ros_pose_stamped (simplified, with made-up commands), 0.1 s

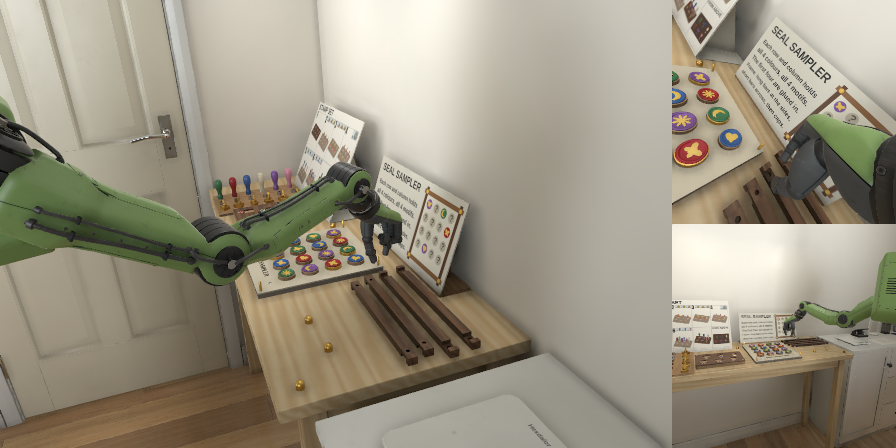R 717 -55 72, 0 0 -100, 97 23 0, 14, tips 15 26 124, 15 67 125, 6 44 75, -10 40 66. Base. Camera 116 -840 561, 49 78 -39, 83 -56 -7
pose: {position: {x: 0.7172, y: -0.0555, z: 0.0722}, orientation: {x: -0.620, y: -0.785, z: 0.000, w: 0.002}}
gripper: {position: 0.0143}
thumb: {thumb_x: 0.0151, thumb_y: 0.0261, thumb_z: 0.1243}
index: {index_x: 0.0154, index_y: 0.0671, index_z: 0.1250}
middle: {middle_x: 0.0062, middle_y: 0.0436, middle_z: 0.0746}
ring: {ring_x: -0.0098, ring_y: 0.0403, ring_z: 0.0663}
base: {forward: 0.0000, left: 0.0000, turn_left: 0.000}

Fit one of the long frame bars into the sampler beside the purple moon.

pose: {position: {x: 0.7172, y: -0.0554, z: 0.0730}, orientation: {x: -0.620, y: -0.784, z: 0.000, w: 0.000}}
gripper: {position: 0.0144}
thumb: {thumb_x: 0.0150, thumb_y: 0.0259, thumb_z: 0.1240}
index: {index_x: 0.0153, index_y: 0.0674, index_z: 0.1250}
middle: {middle_x: 0.0062, middle_y: 0.0436, middle_z: 0.0747}
ring: {ring_x: -0.0103, ring_y: 0.0403, ring_z: 0.0662}
base: {forward: 0.0002, left: 0.0000, turn_left: -0.001}
